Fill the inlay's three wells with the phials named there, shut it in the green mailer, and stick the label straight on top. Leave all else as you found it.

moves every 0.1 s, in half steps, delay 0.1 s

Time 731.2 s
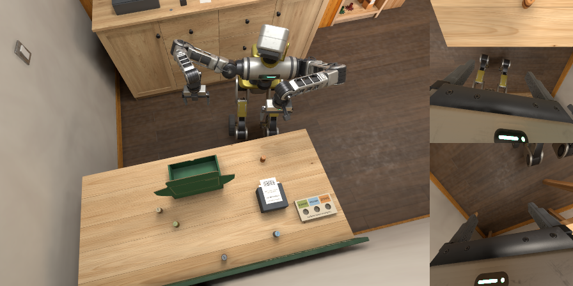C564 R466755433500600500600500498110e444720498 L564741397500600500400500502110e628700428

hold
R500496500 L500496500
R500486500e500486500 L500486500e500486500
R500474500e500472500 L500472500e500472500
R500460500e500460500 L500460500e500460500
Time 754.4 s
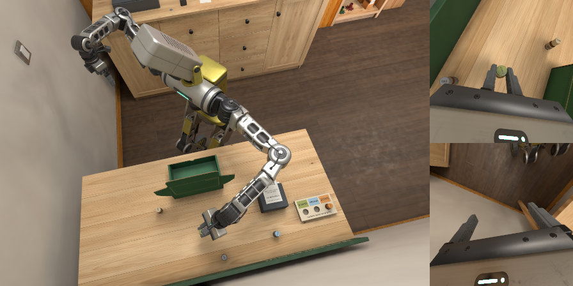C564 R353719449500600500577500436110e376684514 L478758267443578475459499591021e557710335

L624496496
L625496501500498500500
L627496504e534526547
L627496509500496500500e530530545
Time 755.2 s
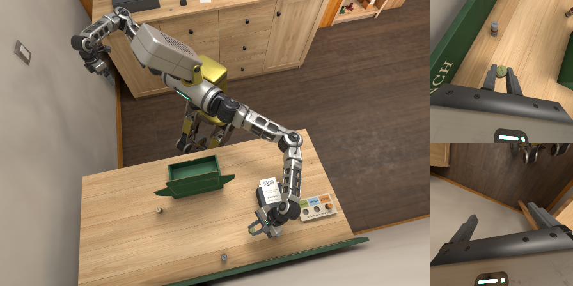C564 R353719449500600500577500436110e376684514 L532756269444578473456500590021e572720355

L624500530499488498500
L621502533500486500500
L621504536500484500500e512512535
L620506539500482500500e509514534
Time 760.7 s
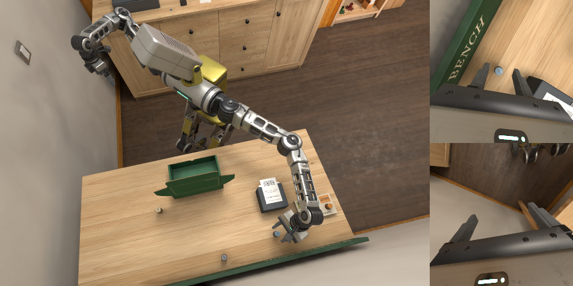C564 R353719449500600500577500436110e376684514 L557762266463590479451500587050e569714349

L503554501
L500530500
L500510500500500500464
hold
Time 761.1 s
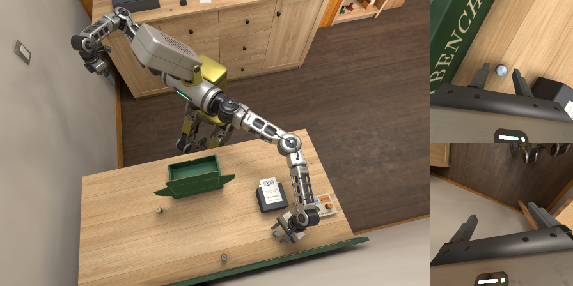C564 R353719449500600500577500436110e376684514 L558774266463590479451500587050e569714348

hold
hold
L500494500
L500470500500502500492
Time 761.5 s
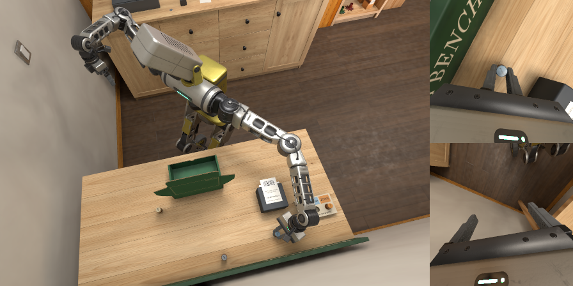C564 R353719449500600500577500436110e376684514 L558774266463590479451500587022e568714348

L502444499500500500500
L521432499500496500500
L547432500500492500500
L584446507500486500500
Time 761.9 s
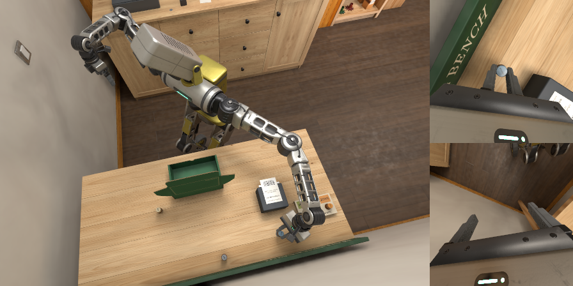C564 R353719449500600500577500436110e376684514 L561762266463590478449500586021e569714349

L608464516500478500500
L619478533500470500500
L618484547499468498500e519508528
L614494564499466498500e529518548
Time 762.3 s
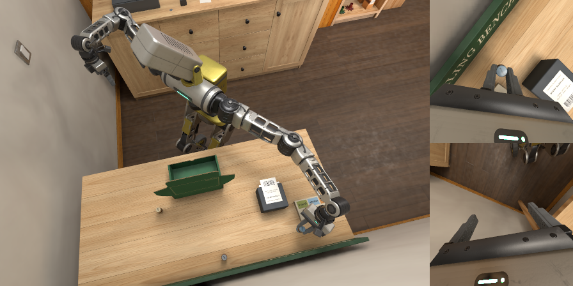C564 R353719449500600500577500436110e376684514 L584755271467590472435500576021e569713350

L604506574500464500500
L593524579500466500500
L576538573500470500500
L549550552500478500500
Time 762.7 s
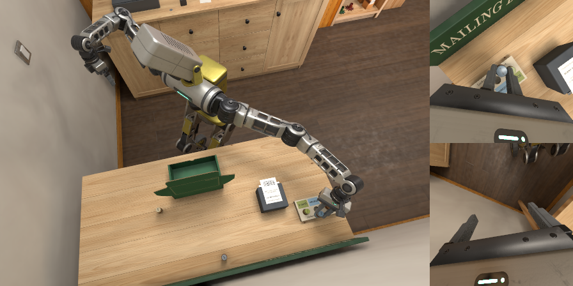C564 R353719449500600500577500436110e376684514 L605758287476590465418500558021e576717362

L524552528500488500500
L508534509
L502512503
hold
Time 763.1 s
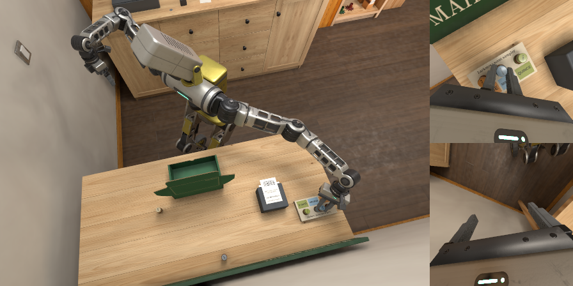C564 R353719449500600500577500436110e376684514 L610766292478590463414500551021e578722370

L500500500
hold
hold
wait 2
L497504499
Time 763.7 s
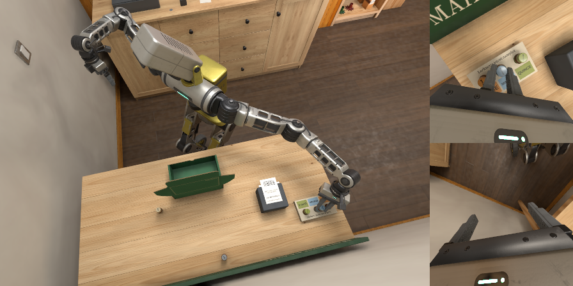C564 R353719449500600500577500436110e376684514 L610766292478590463414500551021e578722370

L494508501
L494510501
L496510500
L497510499
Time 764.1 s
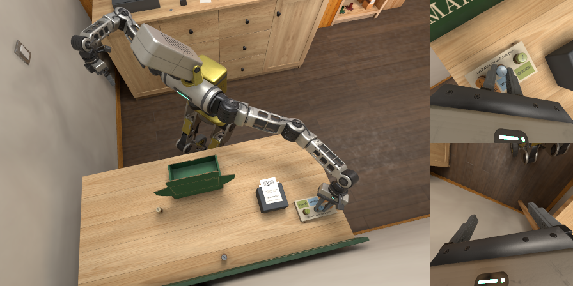C564 R353719449500600500577500436110e376684514 L609768293478590463414500551021e578723371

L500512500
L501512502
L500500500
hold
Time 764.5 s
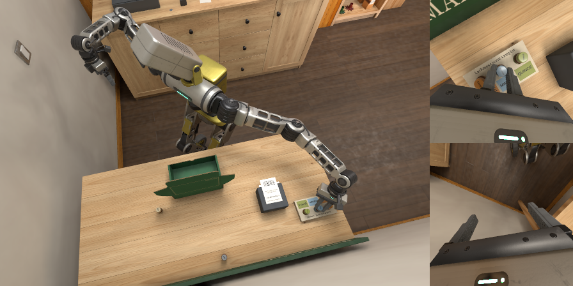C564 R353719449500600500577500436110e376684514 L609770293478590463414500551021e578723371

L500494500
hold
hold
hold
hold
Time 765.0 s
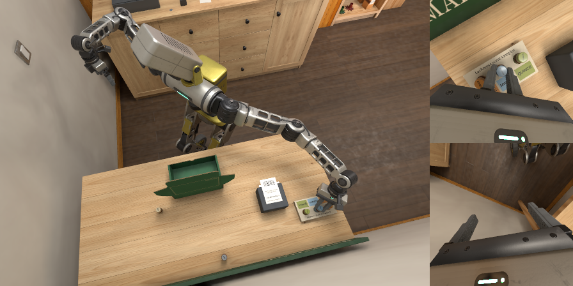C564 R353719449500600500577500436110e376684514 L609769293478590463414500551021e578723371

L503494501
L503492501
L500498500
L498508501
L500512500
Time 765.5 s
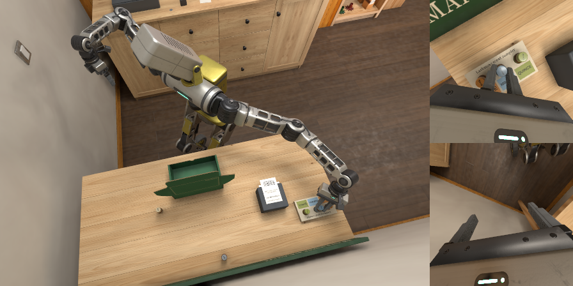C564 R353719449500600500577500436110e376684514 L609768293478590463414500551021e578723371

L500512500
L500510500
L500512500
L500512500
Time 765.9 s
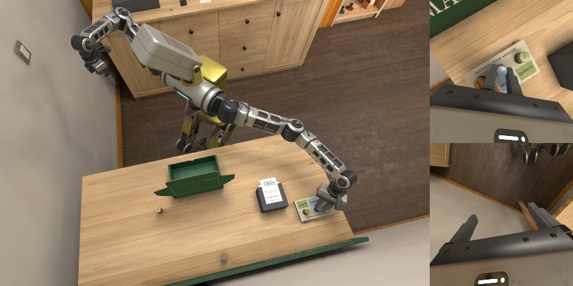C564 R353719449500600500577500436110e376684514 L609770293478590463414500551021e578724371

L500512500
hold
hold
L500500500
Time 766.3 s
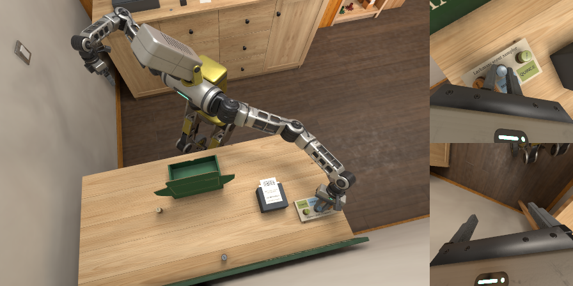C564 R353719449500600500577500436110e376684514 L609773293478590463414500551021e578725371

hold
L500500500500500500521
hold
hold
hold
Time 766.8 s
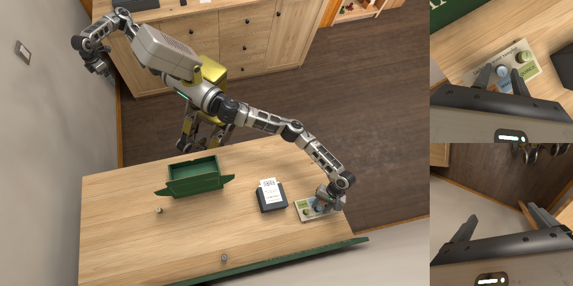C564 R353719449500600500577500436110e376684514 L609773293478590463414500551042e578725371

hold
L500482500
L500456500
L498442501505506497500
